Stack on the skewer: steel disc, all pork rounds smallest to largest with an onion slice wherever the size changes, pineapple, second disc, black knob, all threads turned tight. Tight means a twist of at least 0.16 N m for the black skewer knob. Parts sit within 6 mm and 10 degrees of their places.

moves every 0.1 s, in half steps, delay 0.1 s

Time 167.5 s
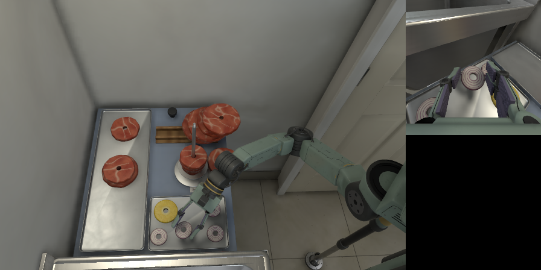C558 R491750326445557440420484558053e595749409

R504414560502518500500
R505418558502516500500
R505416558500514500500
R503414556500514500500
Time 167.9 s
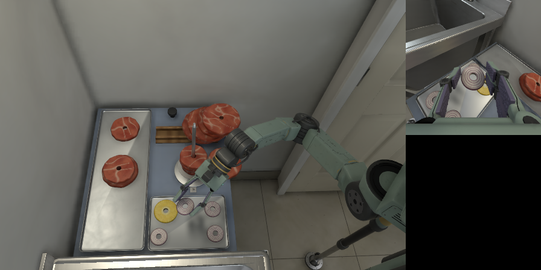C558 R493731339438558448428484568053e598737414

R504412554500514500500
R504412552500514500500e503450515
R504410554500516502500
R505414556500514502500
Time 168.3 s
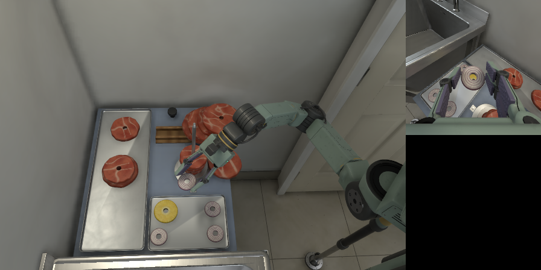C558 R494711351432558455436484575053e599725418

R506418560500512502500
R505418564500512502500
R505422566500512500500
R509426569500510500500
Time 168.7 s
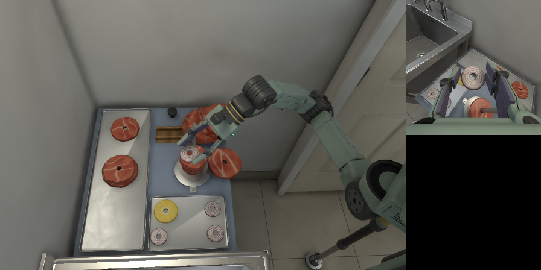C558 R495692365428557461444484581053e602714420

R511434569500510502500
R510480563498508502500
R507526555498506500500
R504538540
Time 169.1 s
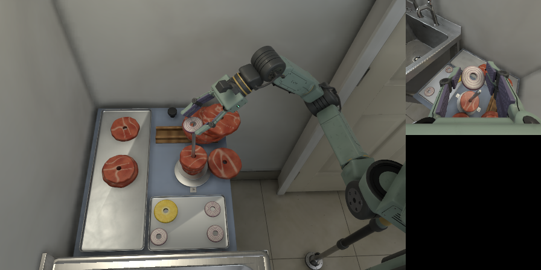C558 R497684379425557466449484585053e606712421

R504524523
R502508511
hold
hold
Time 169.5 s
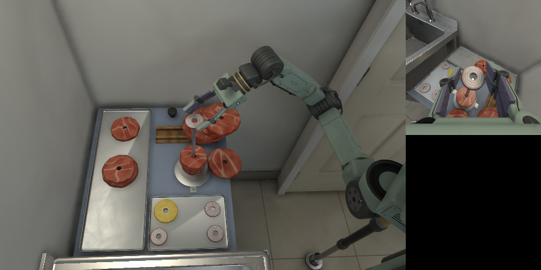C558 R498688384425557466450485585053e608715421

hold
hold
R500512498
R500526498
R500536500498500500500
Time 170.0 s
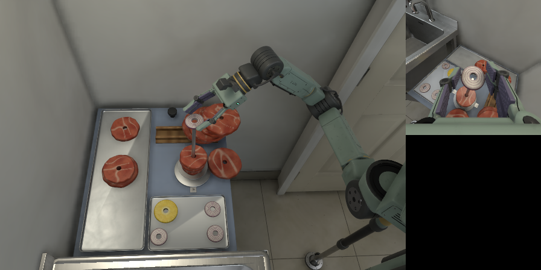C558 R498690384425557466450485585053e609717421

R500544500e509536498
R500556500e511544496
R500566500e514552493
R500586500e517566487
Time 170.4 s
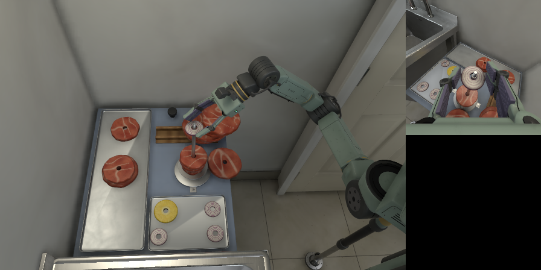C558 R498701384425557466450485585053e611726420

R500600500e526572485
R500608500e528574481
R502604500e527572477
R502596498e524566474
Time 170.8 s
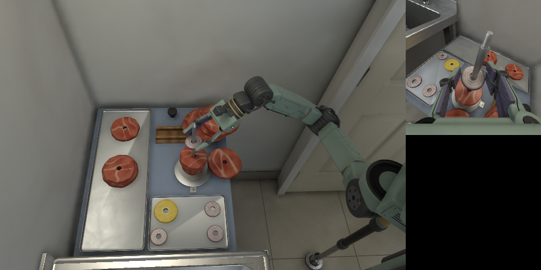C558 R498723384425556465450485585053e617743416

R500584498
R500558500
R502536500500500498513
R500514500
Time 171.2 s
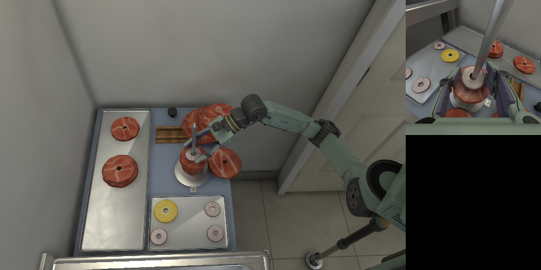C558 R498739384425557466450485585053e621752412

R500504500
hold
hold
hold
